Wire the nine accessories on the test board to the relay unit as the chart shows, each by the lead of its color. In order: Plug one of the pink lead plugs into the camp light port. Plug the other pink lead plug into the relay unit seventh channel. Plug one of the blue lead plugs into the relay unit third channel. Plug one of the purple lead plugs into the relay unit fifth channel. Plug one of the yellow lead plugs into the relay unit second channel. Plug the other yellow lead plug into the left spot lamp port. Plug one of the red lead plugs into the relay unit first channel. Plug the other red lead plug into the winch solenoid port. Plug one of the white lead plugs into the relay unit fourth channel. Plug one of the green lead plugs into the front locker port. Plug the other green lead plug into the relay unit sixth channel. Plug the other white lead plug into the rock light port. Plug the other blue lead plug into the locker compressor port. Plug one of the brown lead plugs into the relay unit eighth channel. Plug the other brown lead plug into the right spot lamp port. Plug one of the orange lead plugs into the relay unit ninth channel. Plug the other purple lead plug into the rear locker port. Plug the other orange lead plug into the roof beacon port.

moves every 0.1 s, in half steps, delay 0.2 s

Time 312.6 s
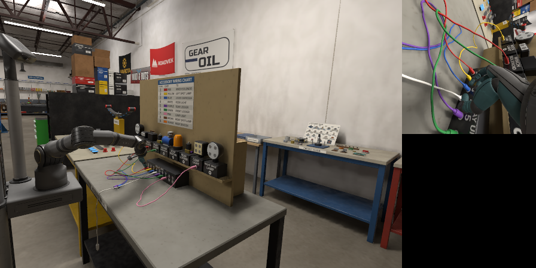C509 R415603567536593512461503592013t514521591i514558592m505537562e371539474

R513480470494572539500
R511486478499570544500
R507490481500570546500
R508490483500568546500
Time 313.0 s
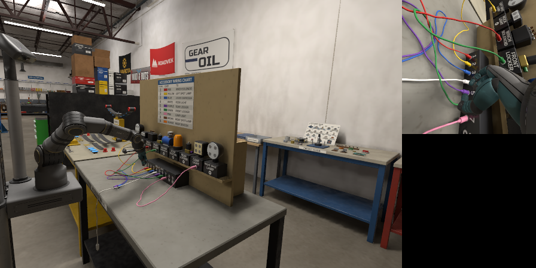C509 R417597558526596493497508600014t514521591i514558592m505537562e363527476

R507490481500568546500e496490524
R508490483499568544500e499494521
R507492481499570544500e500496516
R507494481501570543500e500494516
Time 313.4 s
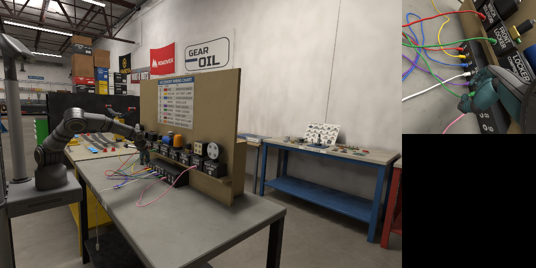C509 R418596555495599488533512593014t514521591i514558592m505537562e362523481

R507496480503572541500
R507496481503574534500
R506496482504576524500
R506496484504578514500
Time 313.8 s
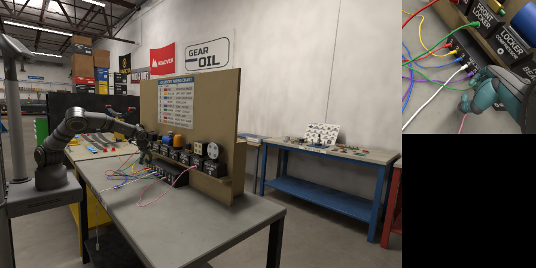C509 R418595552473596493558521579014t514521591i514558592m505537562e362523483

R505498486503580505500
R505498488502582499500
R506498490503580497500
R506498490503578495500
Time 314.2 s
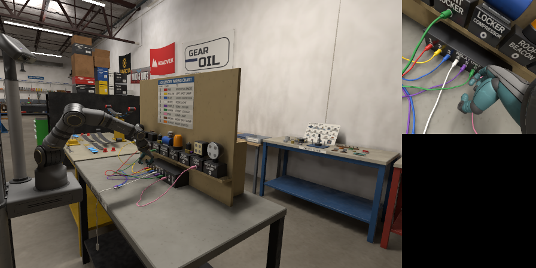C509 R418595550463593508581528551014t514521591i514558592m505537562e357518486

R504498493503568495500
R505498495501556496500
R503498497501538498500
hold
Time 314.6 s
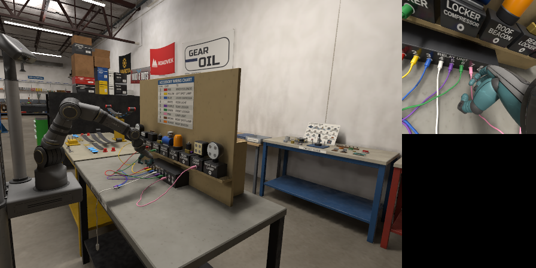C509 R419595549471593523595526516014t514521591i514558592m505537562e349512493

hold
hold
hold
hold
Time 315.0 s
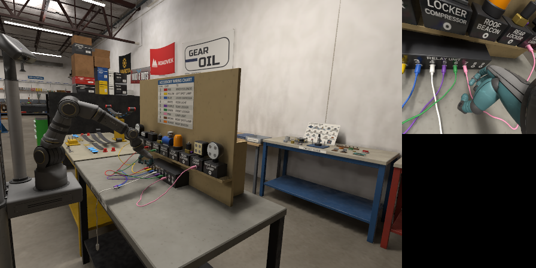C509 R420595549476593528597525500014t514521591i514558592m505537562e346510496

hold
B494498500
B484494500
B471489500
B459485500
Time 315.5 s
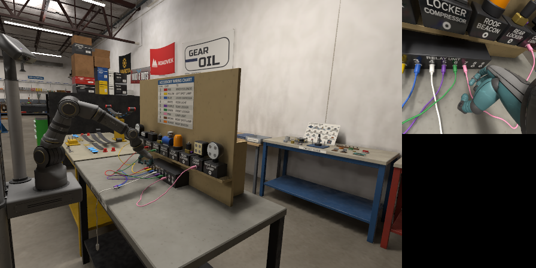C509 R419595549476593527597525500014t514521591i514558592m505537562e346510495

B450481499
B442478499
B437476499
B434476500
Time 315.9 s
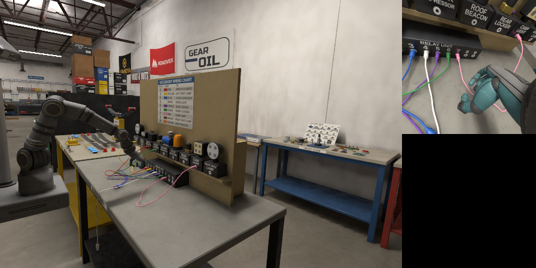C509 R410595532476593527597525500014t514521591i514558592m505537562e338510482

B435476500
B437477500
B442478499
B450481499
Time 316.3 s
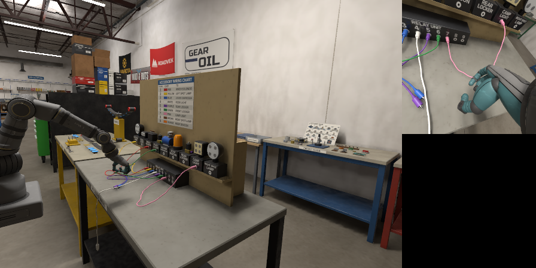C509 R396594508476593528597525500014t514521591i514558592m505537562e325510458

B460485499
B470489500
B482494500
hold
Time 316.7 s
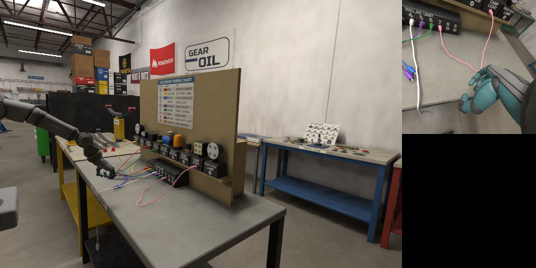C509 R387594489476593528597525500014t514521591i514558592m505537562e314510438

hold
hold
R499498498
hold
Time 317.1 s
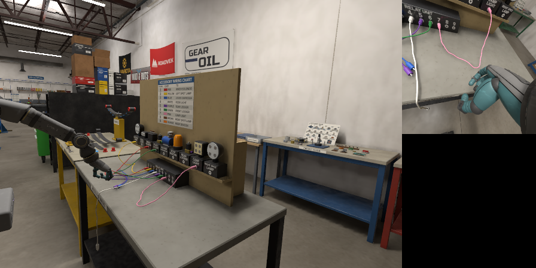C509 R385595487476593528597525500014t514521591i514558592m505537562e311510434

hold
hold
R474512511491500498500
R443528526481500497500
R408544541469500494500
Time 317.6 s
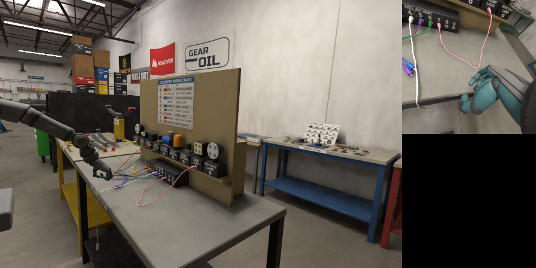C509 R385594487476593528597525500014t514521591i514558592m505537562e311510434

R385556549463500491500
R374560554458500491500
R368564556456498489500
R370566556456498489500
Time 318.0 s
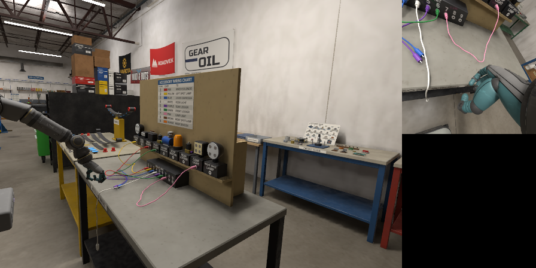C509 R372601492479597514598522496014t514521591i514558592m505537562e307508440

R372570555455496487500
R384578554455492485500e541538582
R399590550454486483500
R426600542456478483500
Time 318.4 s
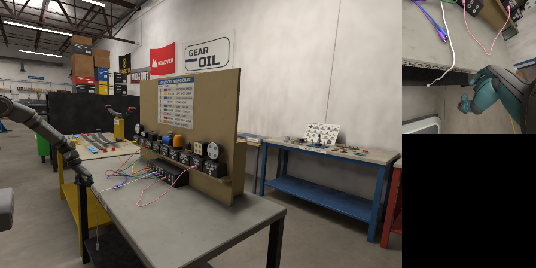C509 R353611499484598491599515493014t514521591i514558592m505537562e305509449

R452606536459472484500
R474610528462466483500
R491610521465462485500
R500612516467460484500
